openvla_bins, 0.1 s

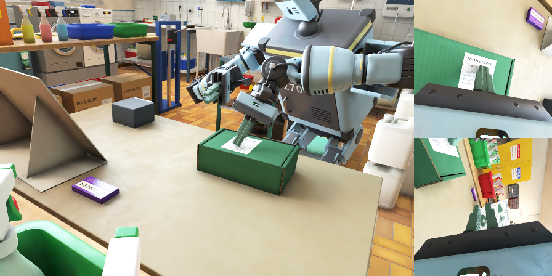R 3 -131 957, -47 45 -76, -3 -87 -50, 13. L 83 8 806, -48 87 5, -83 -47 31, 0. Base. Camera 415, 5 -92 -39

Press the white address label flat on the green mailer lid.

118 122 132 128 128 128 30 129 122 127 128 128 128 0 128 128 128
